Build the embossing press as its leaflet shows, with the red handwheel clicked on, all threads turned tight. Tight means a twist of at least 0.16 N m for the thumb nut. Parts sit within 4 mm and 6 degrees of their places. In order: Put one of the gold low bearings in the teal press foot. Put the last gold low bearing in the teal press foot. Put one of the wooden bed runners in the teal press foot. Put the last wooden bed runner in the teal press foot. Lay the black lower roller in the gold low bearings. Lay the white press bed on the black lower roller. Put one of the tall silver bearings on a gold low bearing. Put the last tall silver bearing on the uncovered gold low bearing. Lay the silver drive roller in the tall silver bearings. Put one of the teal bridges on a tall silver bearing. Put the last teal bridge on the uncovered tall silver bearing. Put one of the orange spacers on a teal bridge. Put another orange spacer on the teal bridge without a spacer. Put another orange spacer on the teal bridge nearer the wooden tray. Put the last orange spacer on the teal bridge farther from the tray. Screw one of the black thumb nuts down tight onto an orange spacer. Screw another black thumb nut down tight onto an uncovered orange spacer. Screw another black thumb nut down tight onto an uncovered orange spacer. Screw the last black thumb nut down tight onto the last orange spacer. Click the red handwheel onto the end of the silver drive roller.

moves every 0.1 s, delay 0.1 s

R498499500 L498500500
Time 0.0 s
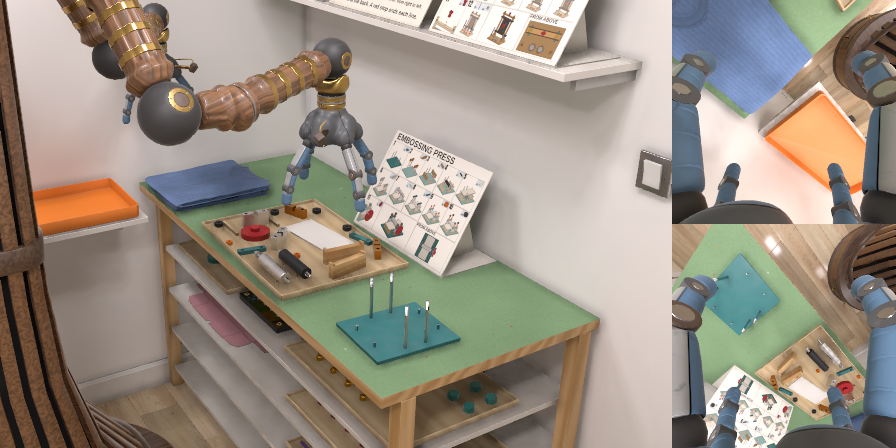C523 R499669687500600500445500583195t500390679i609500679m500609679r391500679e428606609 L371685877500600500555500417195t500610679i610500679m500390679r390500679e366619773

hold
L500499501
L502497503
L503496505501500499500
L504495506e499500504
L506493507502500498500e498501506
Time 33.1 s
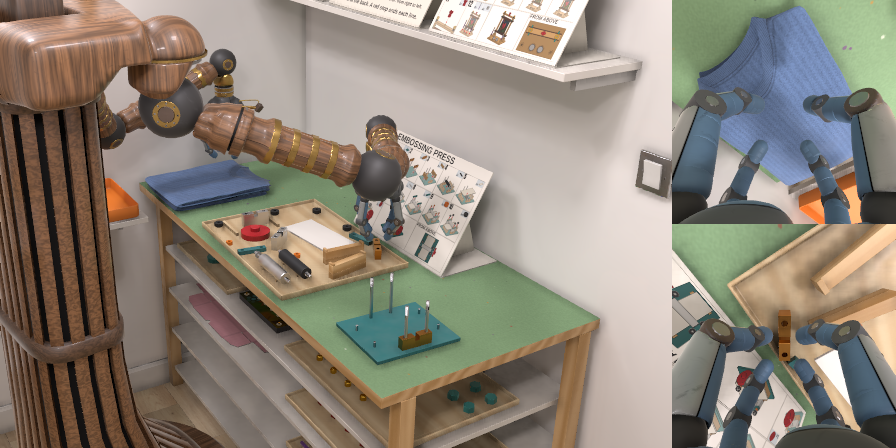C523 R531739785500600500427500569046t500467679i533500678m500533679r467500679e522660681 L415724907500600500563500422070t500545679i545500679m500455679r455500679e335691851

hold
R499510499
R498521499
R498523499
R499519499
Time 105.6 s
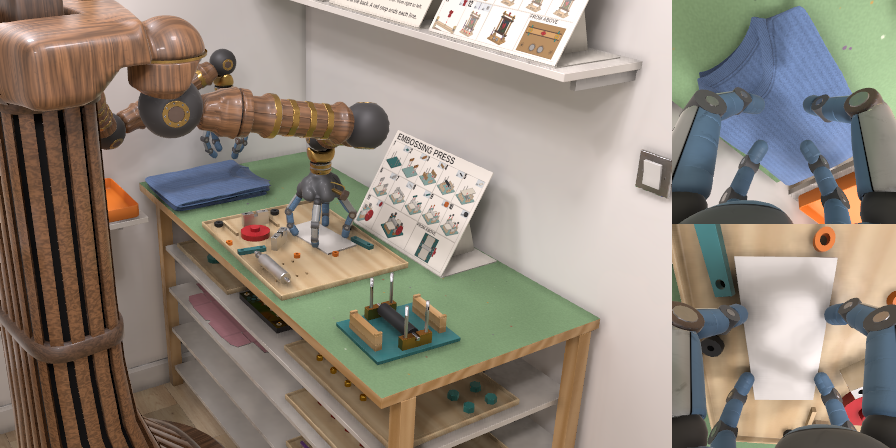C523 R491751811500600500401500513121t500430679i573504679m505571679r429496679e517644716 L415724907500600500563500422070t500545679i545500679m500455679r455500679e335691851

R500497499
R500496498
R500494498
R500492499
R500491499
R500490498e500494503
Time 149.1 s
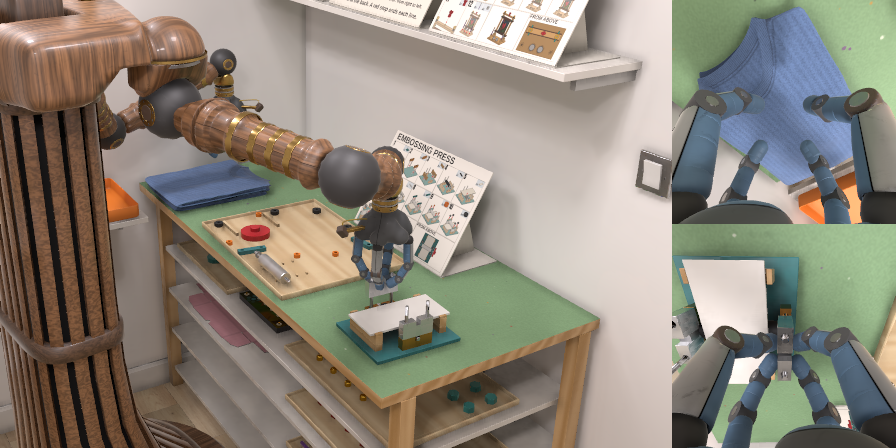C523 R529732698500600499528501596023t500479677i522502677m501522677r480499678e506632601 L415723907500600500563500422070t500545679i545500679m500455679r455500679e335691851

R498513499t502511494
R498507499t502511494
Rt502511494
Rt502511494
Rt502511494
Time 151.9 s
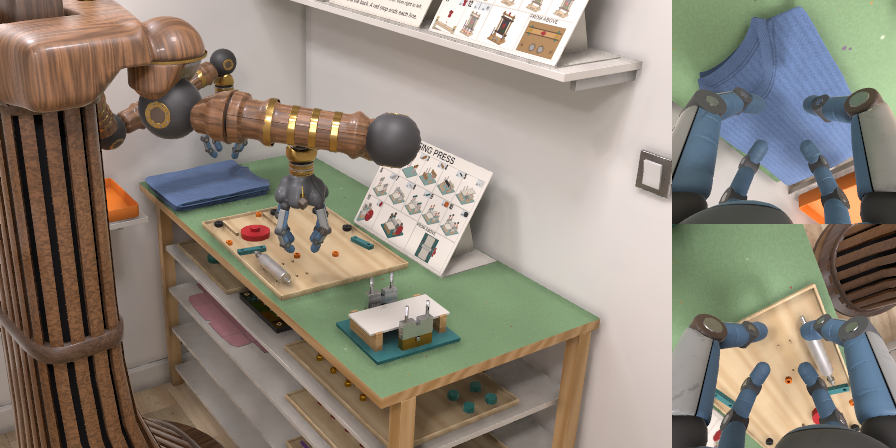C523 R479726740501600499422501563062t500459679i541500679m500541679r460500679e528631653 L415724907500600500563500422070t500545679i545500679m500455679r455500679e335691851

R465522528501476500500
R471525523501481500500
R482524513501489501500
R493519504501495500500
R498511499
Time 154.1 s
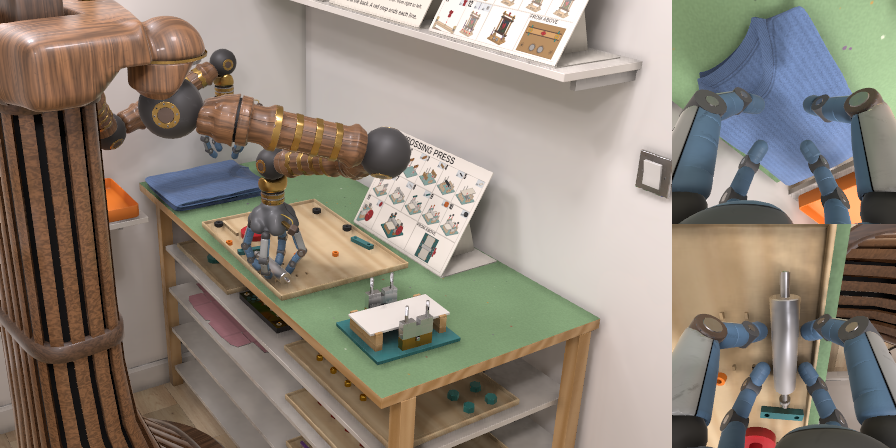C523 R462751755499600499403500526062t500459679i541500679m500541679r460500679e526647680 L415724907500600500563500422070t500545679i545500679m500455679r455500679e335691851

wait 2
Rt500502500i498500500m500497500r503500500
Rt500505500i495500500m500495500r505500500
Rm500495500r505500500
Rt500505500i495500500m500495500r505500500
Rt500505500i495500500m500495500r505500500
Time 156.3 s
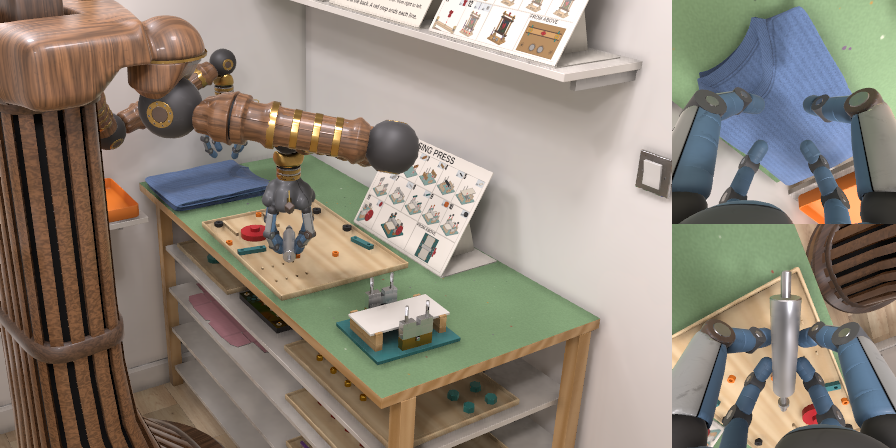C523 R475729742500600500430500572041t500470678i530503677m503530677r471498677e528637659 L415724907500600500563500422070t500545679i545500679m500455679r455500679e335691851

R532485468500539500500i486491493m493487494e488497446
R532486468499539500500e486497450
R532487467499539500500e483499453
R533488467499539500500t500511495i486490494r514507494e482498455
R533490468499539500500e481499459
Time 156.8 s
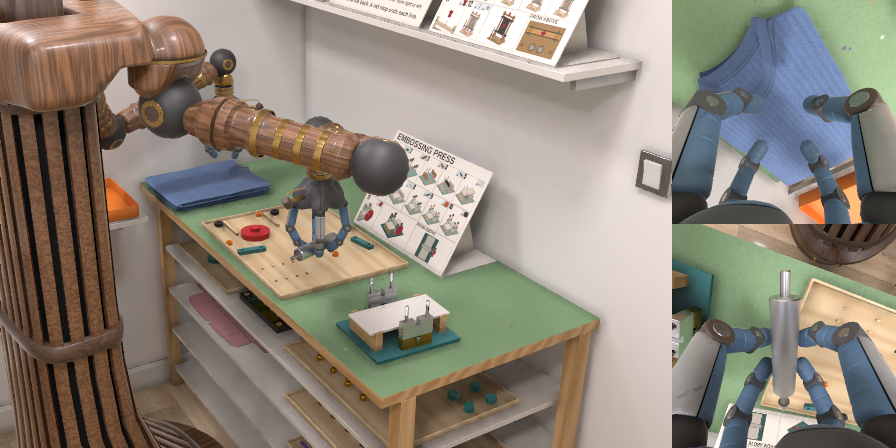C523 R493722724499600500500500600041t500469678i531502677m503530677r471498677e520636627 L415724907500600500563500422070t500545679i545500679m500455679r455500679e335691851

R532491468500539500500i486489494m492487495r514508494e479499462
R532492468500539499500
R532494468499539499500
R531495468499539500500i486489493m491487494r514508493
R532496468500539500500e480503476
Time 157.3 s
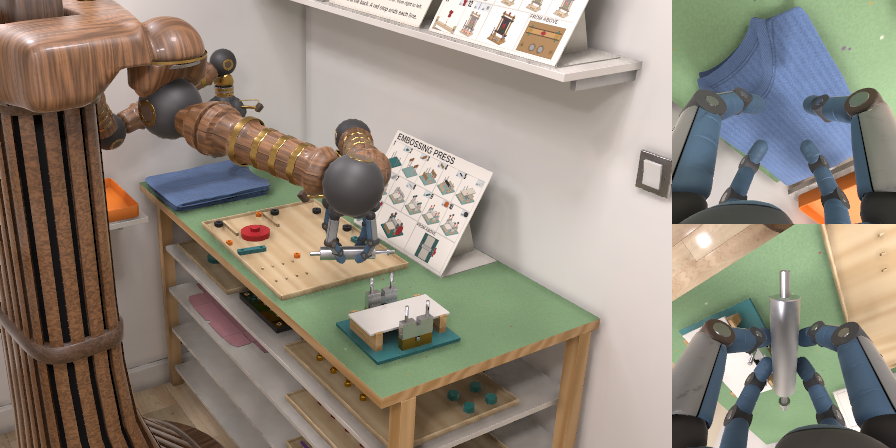C523 R512718707499600500570500571041t500469678i531502678m503530678r471498678e508636604 L415724907500600500563500422070t500545679i545500679m500455679r455500679e335691851

R532498468499539499500e482503479
R531498469499538499500m490487494e484504483
R530498470500537500500e485506486
R526499473500533500500e488504489
R522500477499527499500m489487494r515509493
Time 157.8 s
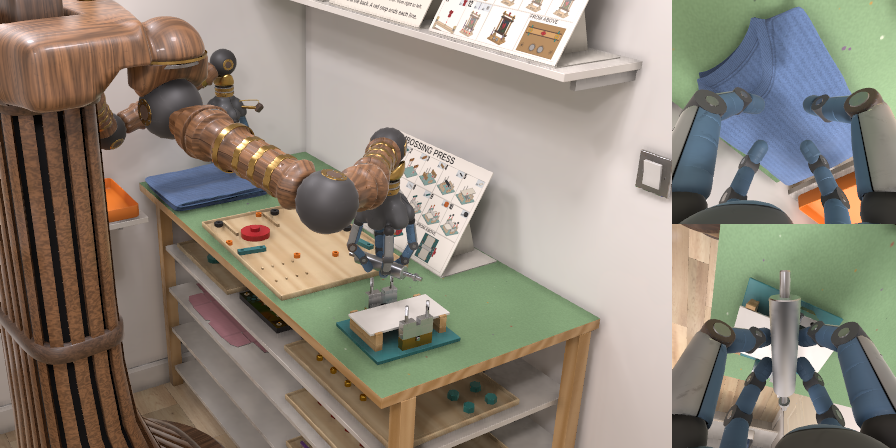C523 R528718691499600500599501511041t500469678i531502678m503530678r471498678e496639592 L415724907500600500563500422070t500545679i545500679m500455679r455500679e335691851

R518505482499522499500
R514511486500518499500
R508518491500511499500
R502522496500504499500
R499522500e501511505
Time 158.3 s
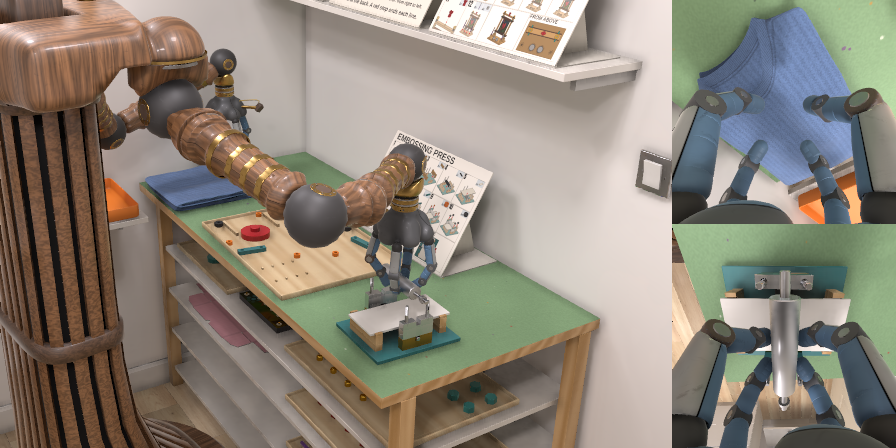C523 R538725681499600500596501471041t500469678i531502678m502530678r471498678e491644588 L415723907500600500563500422070t500545679i545500679m500455679r455500679e335691851

R499519500m488487493r515510492e502507504
R499510500
hold
hold
hold
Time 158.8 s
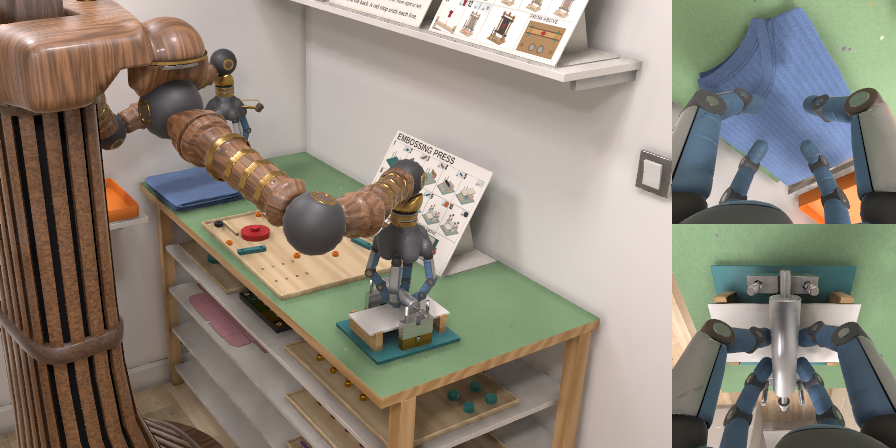C523 R538732681500600500596500471041t500469678i531502678m502530678r471498678e491648589 L415723907500600500563500422070t500545679i545500679m500455679r455500679e335691851

Rt501511495r515511493
hold
R498498501
hold
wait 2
R499501498
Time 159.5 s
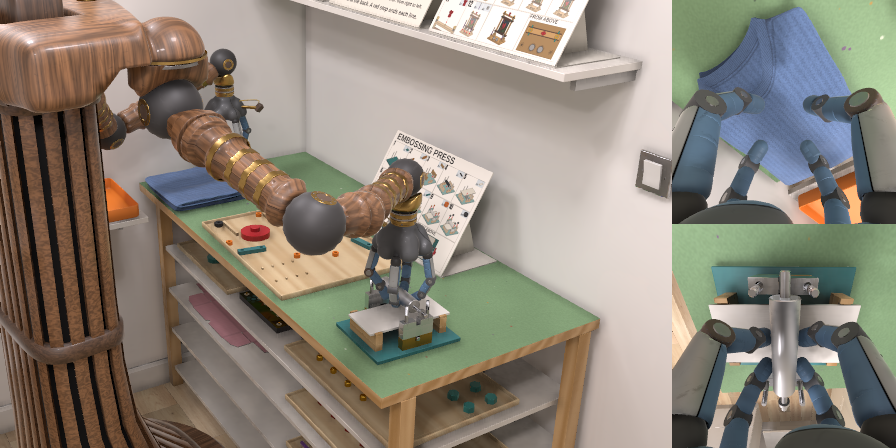C523 R538732682500600500596500471041t500469678i531502678m502530678r471499678e491648589 L415724907500600500563500422070t500545679i545500679m500455679r455500679e335691851

R499504496501500500500
R499506497
R499506499
hold
hold
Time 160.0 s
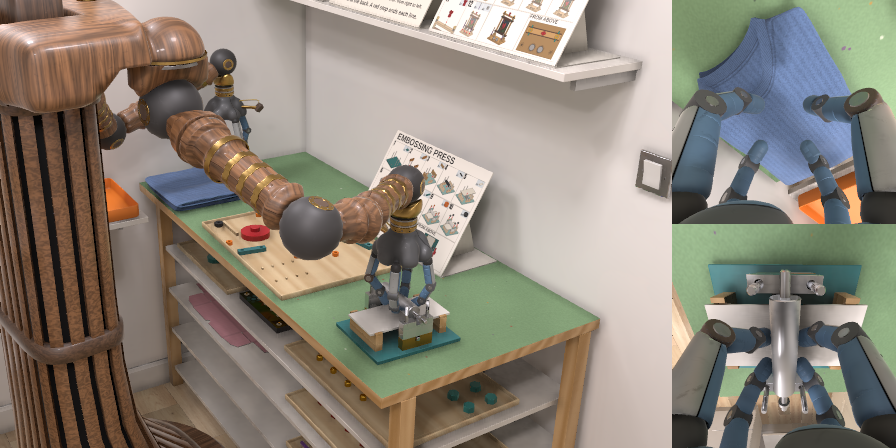C523 R538735681500600501596501471041t500469678i531502678m502530678r471499678e490650588 L415723907500600500563500422070t500545679i545500679m500455679r455500679e335691851

R499498499
hold
hold
hold
R499503500
R499507500
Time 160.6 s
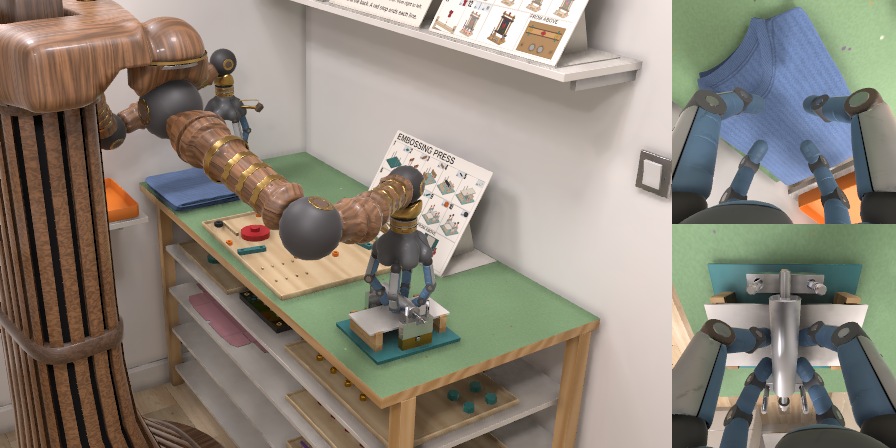C523 R538735681500600501596501471041t500469678i531502678m502530678r471499678e489650588 L415723907500600500563500422070t500545679i545500679m500455679r455500679e335691851

R499507500
R499506500
hold
hold
R499499500
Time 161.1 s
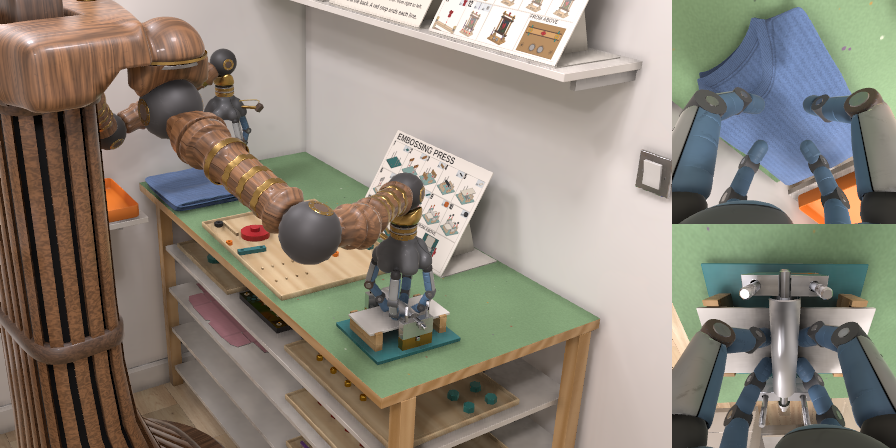C523 R538739681500600501596501471041t500469678i531502678m502530678r471498678e489652589 L415723907500600500563500422070t500545679i545500679m500455679r455500679e335691851

hold
R499499500t501509496i490496496m496490496r511508495
Rt500503499i496497499m497497499r504503499
R499497500t500499500i501500500m500501500r499500500
R499496500t500498500i501499500m499501500
R499495500t500498500i502499500m499502500r498501500
R499487500t500498500m499502500r498501500
R499480499t500496500i505498500m499505500r494501500
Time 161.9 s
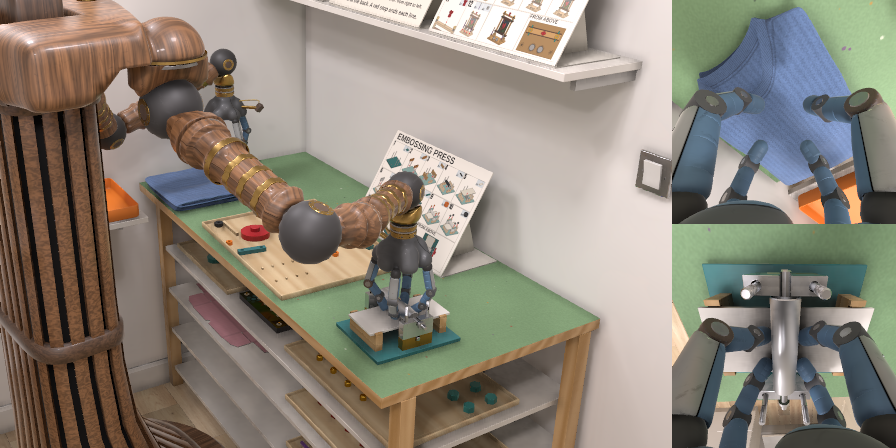C523 R538738681500600501596501472046t500467678i533503678m503533678r469498678e489652589 L415724907500600500563500422070t500545679i545500679m500455679r455500679e335691851

R499486499t500495500i505498500m498505500r493501500
Rm498505500r494501500e503495501
hold
Ri501499500
hold
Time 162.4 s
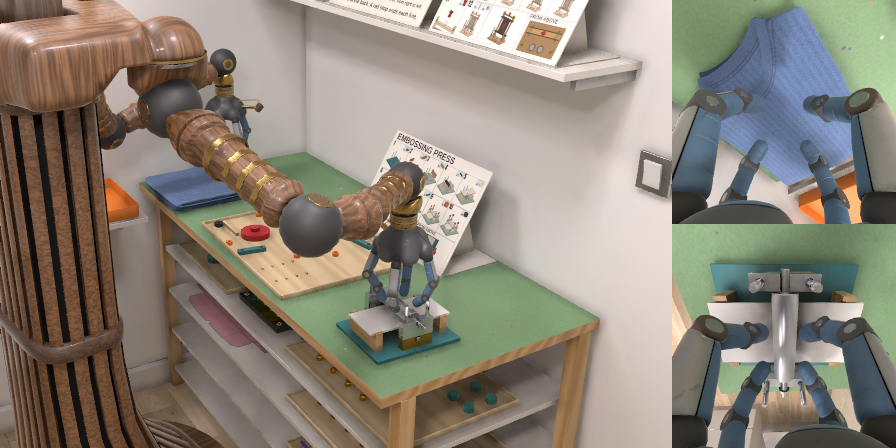C523 R538733681500600501596501471057t500461678i538501678m501538678r461499678e490648588 L415723907500600500563500422070t500545679i545500679m500455679r455500679e335691851

hold
R498488500t500504501i496500501m499496501r504501501
R498477501
R497469503500499500500t500504500i495500500m500496500r504501500
R493466507500497500500i497500499m500497499e508482502
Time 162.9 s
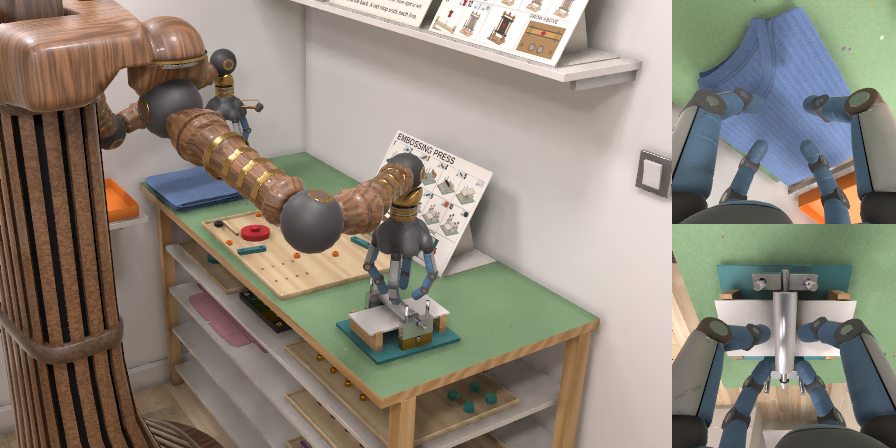C523 R538726681500600501596501472052t500465679i536500679m500536679r464500679e490646588 L415724907500600500563500422070t500545679i545500679m500455679r455500679e335691851

R480475521500492500500t500506498i492500497m500492497r508500497e514486509
R468488536500487500500t500501499i498500499m500498499r502500499e520496518
R463497542499484500500t500505498i492500497m500493497r507500497e525502525
R461500543500483501500t500499501i502500501m500501501r499500501e526504529
R461501543500483501500t500502500i498500500m500498500r503500500e527506533
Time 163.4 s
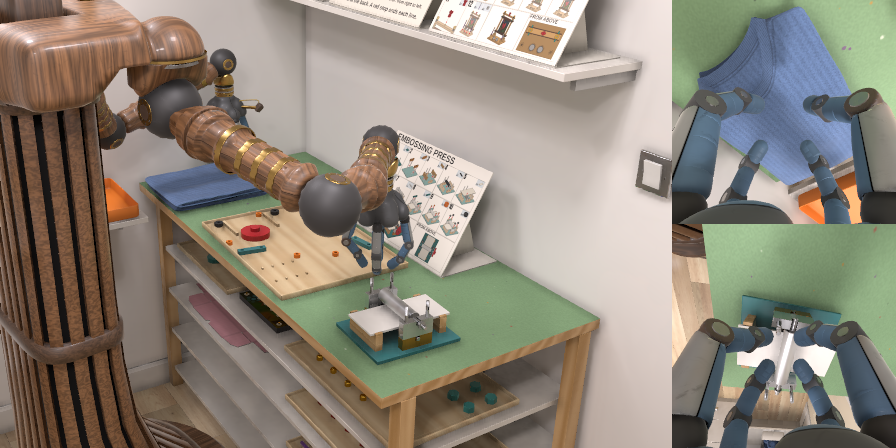C523 R523718697500600501600500493040t500470677i528500677m500529677r470500677e498641594 L415724907500600500563500422070t500545679i545500679m500455679r455500679e335691851

R461502543500483500500t500505498i492500497m500492497r508500497e528506538
R461504543500483500500t500499501i503500501m500502501r498500501e528508542
R461504542500483501500i505500502m500504502e527509545
R461505542501483501500e524511549
R462506543501483500500e523510553
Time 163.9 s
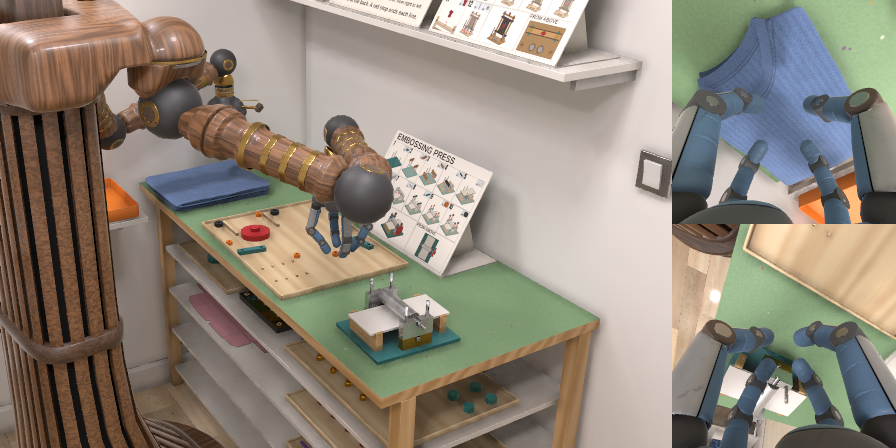C523 R502720722500600500597500526042t500469679i531500678m500530678r469500678e513645615 L415724907500600500563500422070t500545679i545500679m500455679r455500679e335691851

R462507542500483500500e521510557
R461508542500483501500e517512560
R462509542501484501500e513511560
R463510541501484500500e509511561
R462510541501483500500e505510563
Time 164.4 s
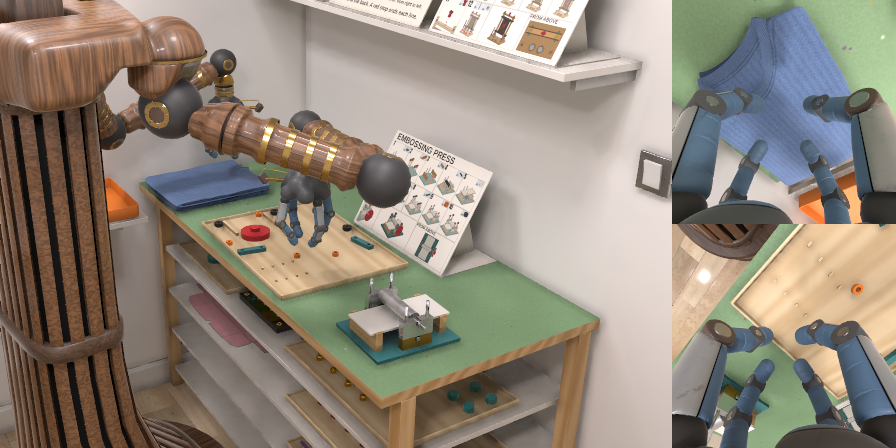C523 R483724743499600499585501553044t500468679i532500679m500532679r468500678e524650648 L415724907500600500563500422070t500545679i545500679m500455679r455500679e335691851

R462510541501483500500e501509563
R463510541501484500500e497509562
R462510541501484500500e493508562
R462510541501483500500e489507561
R463511541501484500500e486507557
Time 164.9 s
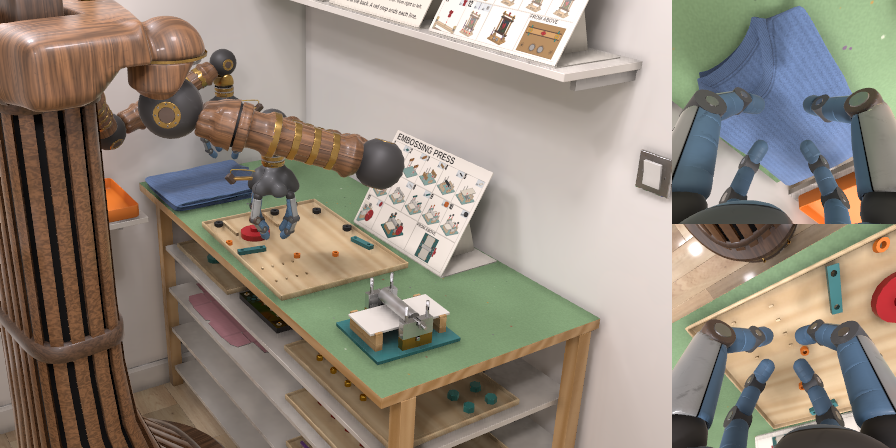C523 R460731770500600499561501579044t500468679i532500679m500532679r468500678e523655684 L415724907500600500563500422070t500545679i545500679m500455679r455500679e335691851

R466514537501485501500e483508551
R471518531501487501500e483509541
R482521519502492500500e487510524
R493520507502496500500
R499511500
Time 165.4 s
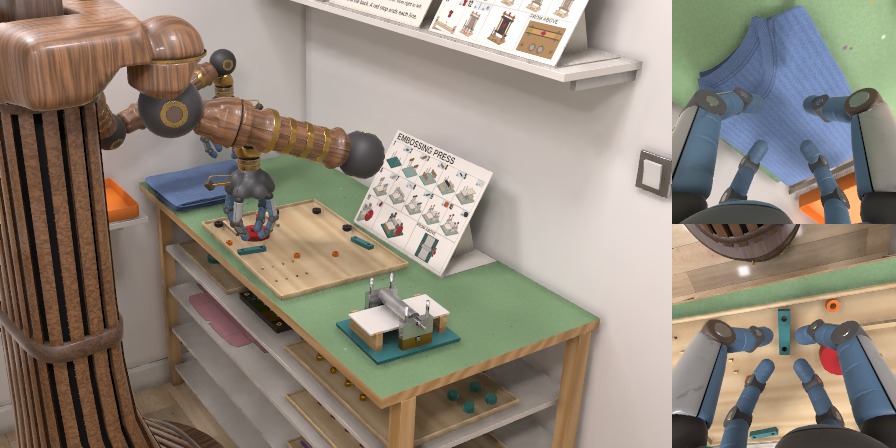C523 R444741787500600499541501591044t500468679i532500679m500532679r468500678e515659710 L415724907500600500563500422070t500545679i545500679m500455679r455500679e335691851

R500503498
hold
hold
hold
hold
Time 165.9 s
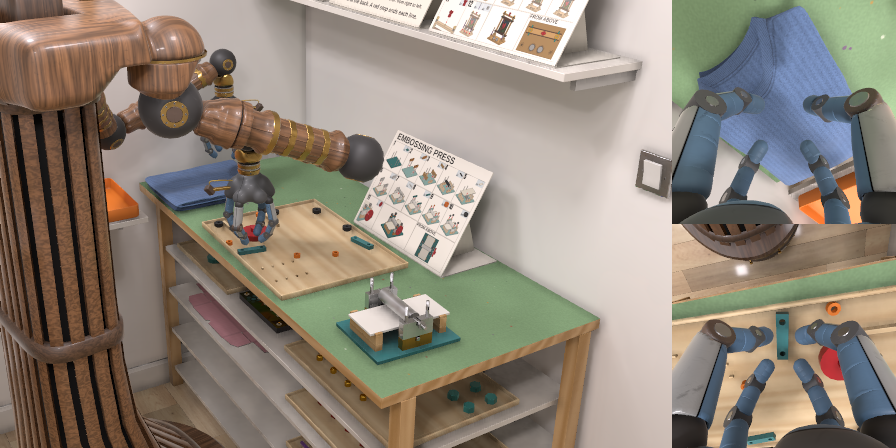C523 R444743787500600500541500591044t500468679i532500679m500532679r468500678e514661710 L415724907500600500563500422070t500545679i545500679m500455679r455500679e335691851

R501499498
hold
R501500498
R500500498
hold
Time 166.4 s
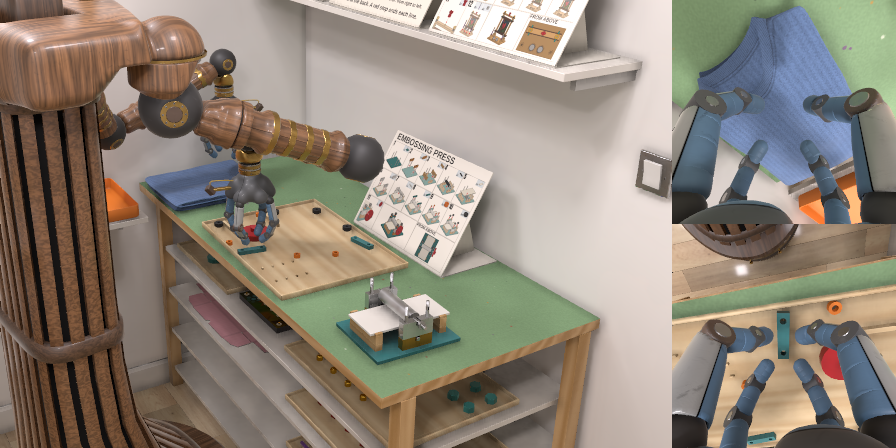C523 R445743787500600500541500591044t500468679i532500679m500532679r468500678e514661710 L415724907500600500563500422070t500545679i545500679m500455679r455500679e335691851

hold
R499510498
R499520498
R500521498
R501517499e497506501
R499510499
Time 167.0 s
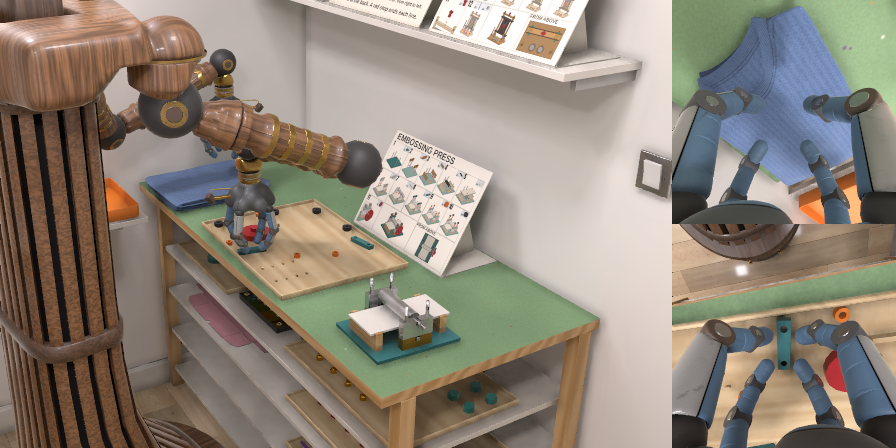C523 R445750786500600500541500591044t500468679i532500679m500532679r468500678e513665709 L415724907500600500563500422070t500545679i545500679m500455679r455500679e335691851

hold
Rt500499500
Rm500501501
Rt500502501i498500501m500498501r502499501
Rt500504501i496500501m500496501r504500501
Rm500496500
R500503498t500506500i494500500m500494500r506500500
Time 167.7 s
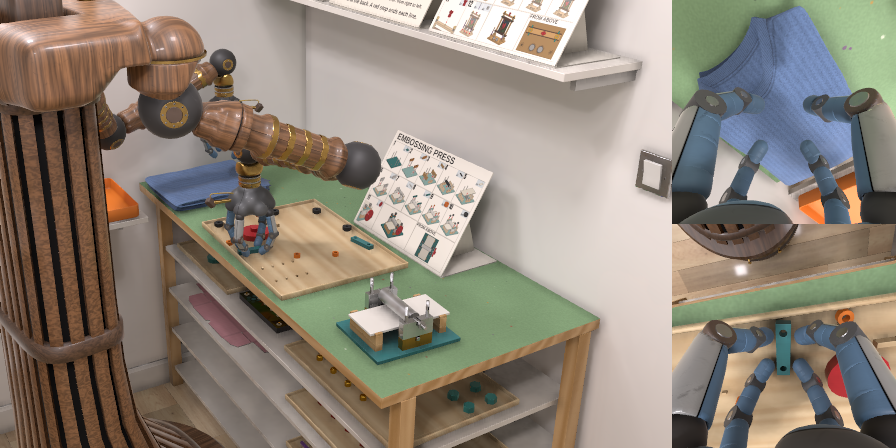C523 R445752786500600500540500591041t500470679i531500679m500530679r469500679e513665709 L415724907500600500563500422070t500545679i545500679m500455679r455500679e335691851

Rt500506500i494500500m500494500r506500500
Rt500506500i494500500m500495500r506500500
Rt500501500i494500500r506500500
Rt500504498i495500498m500495498r505500498
Rt500507496i490500495m500490495r509500495
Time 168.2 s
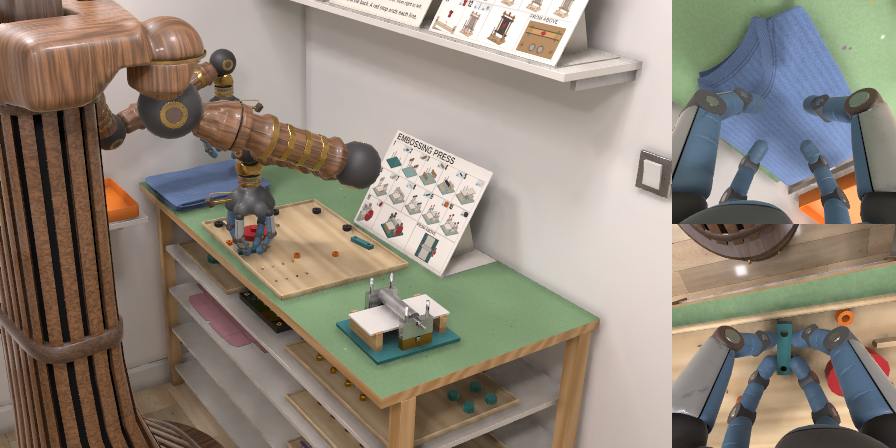C523 R445751786500600500540500591029t500476680i525500680m500525680r475500680e513665709 L415724907500600500563500422070t500545679i545500679m500455679r455500679e335691851

Rt500511494i486500492m500486492r513500492
R500501498i487499493m499487493r512501493
R501492499t500508496i488497494r510503495
R501480498i489494495m496491496r508506497
R502469495m495491496
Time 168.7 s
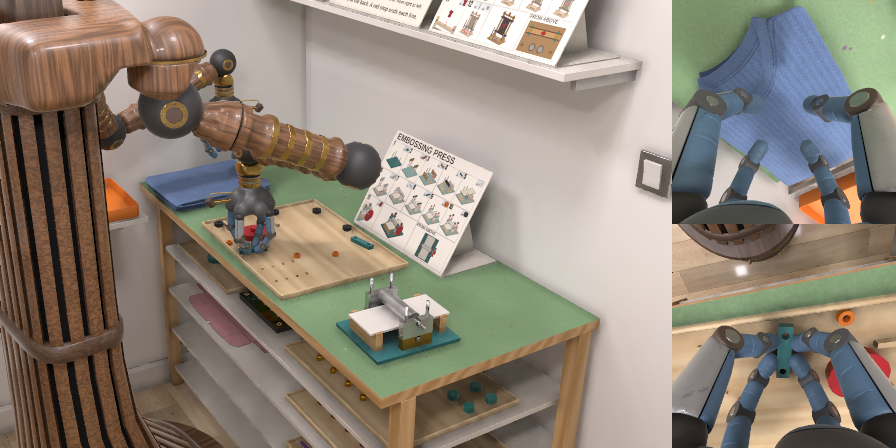C523 R445751786500600500541500591022t500479678i522503678m502520677r480497677e513665709 L415724907500600500563500422070t500545679i545500679m500455679r455500679e335691851

R506464491e510480495
R515468480500499500500i489493494r508506496e515479481
R525474469e518482465
R533482460499499500500i489492494m494491495r508507496e519484452
R537488455499499500500e517485444
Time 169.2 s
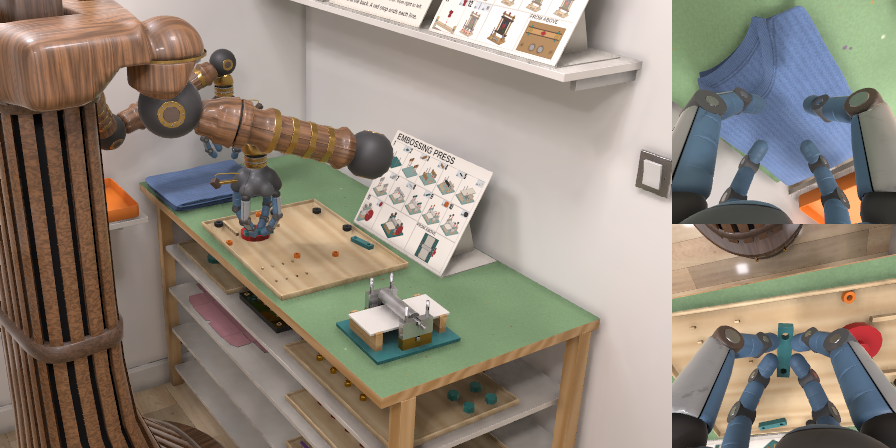C523 R451734778500600501540499592022t500479678i522503678m502521677r479497677e520655699 L415724907500600500563500422070t500545679i545500679m500455679r455500679e335691851

R537490454499499500500i489491494r508508495e514484441
R537490454499499500500e510483440
R537490454499499500500e506482437
R537491454499499500500i489490494m493491496r508509496e501481438
R537491455499499500500e497480440
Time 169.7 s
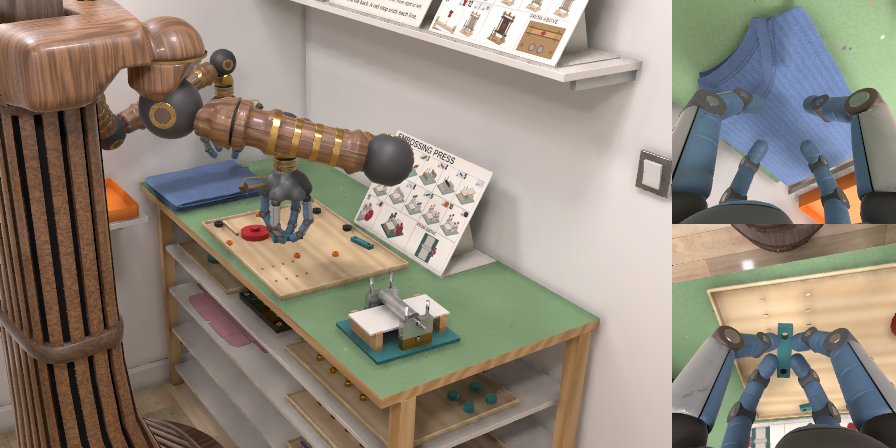C523 R472728753500600501538500593022t500479678i522502678m502521677r479498677e527646665 L415724907500600500563500422070t500545679i545500679m500455679r455500679e335691851

R536490455500498500500e493478439
R537490454t501507497m492490495
R537490454499499500500
R537491455499499500500
R537492456e479479450
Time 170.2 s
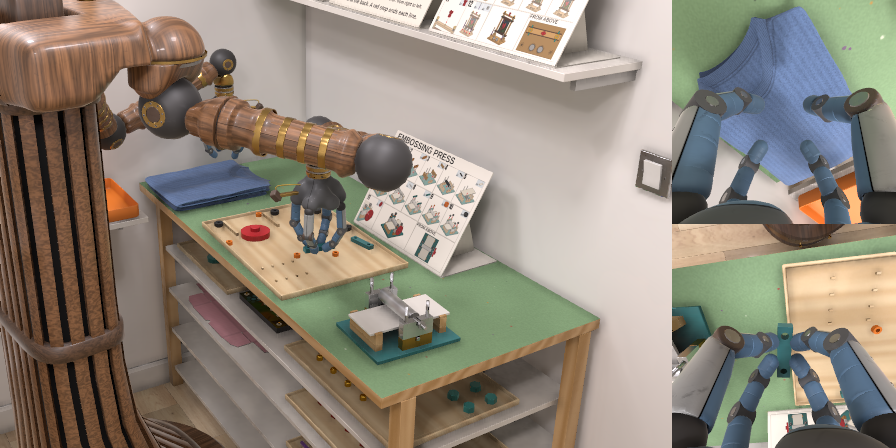C523 R493723728499600500535500594022t500479678i522502678m502521678r479498677e521634629 L415724907500600500563500422070t500545679i545500679m500455679r455500679e335691851

R536492455499499499500t501507496m491491495e478477454
R536493455e476481457
R536494455499499500500e475484461
R537494455500499500500e475485467
R537496455500499499500e476489470
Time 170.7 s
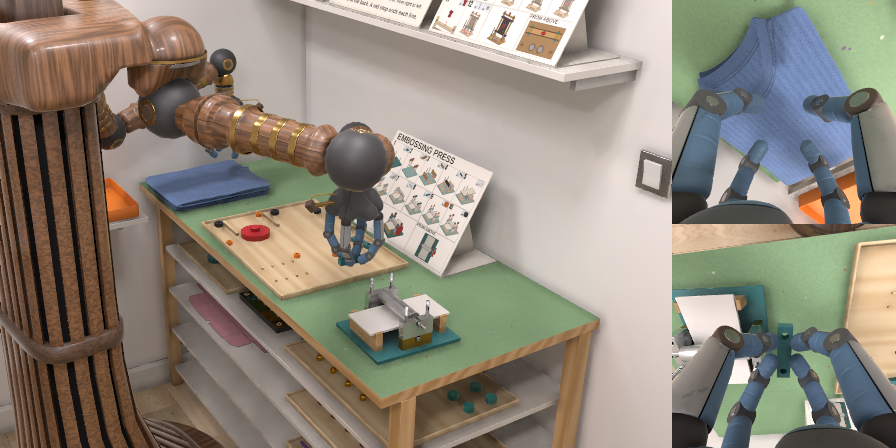C523 R514719703499600500533500594022t500479678i522502678m502521677r479498677e507623602 L415723907500600500563500422070t500545679i545500679m500455679r455500679e335691851

R537496454499499499500e477489474
R536497455e479492478
R536499455500499500500e481494482
R535500456500498499500e484496486
R532500460t501507496e488499490
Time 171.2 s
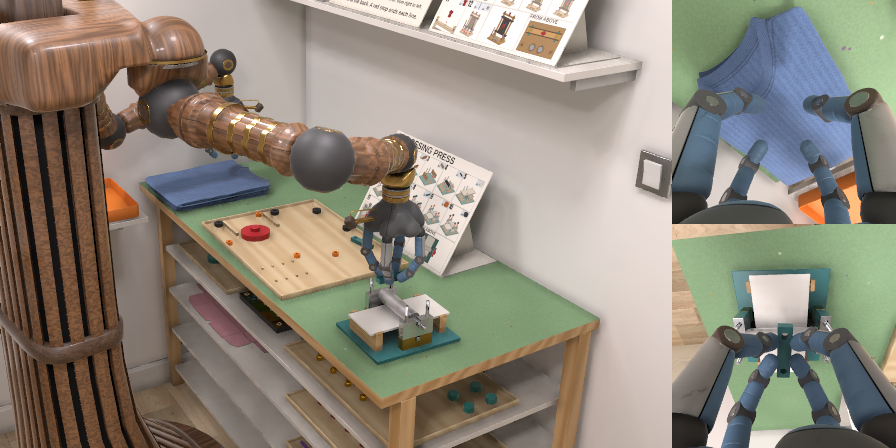C523 R535718678499600500531500595022t500479678i522502678m502521677r479498677e493618587 L415724907500600500563500422070t500545679i545500679m500455679r455500679e335691851

R522507472t501507496e495504496
R510514485t501507496e500507500
R503509495t501507497e503507503
R500502500499500499500t501507497e503504502
Rt501507497e503501503
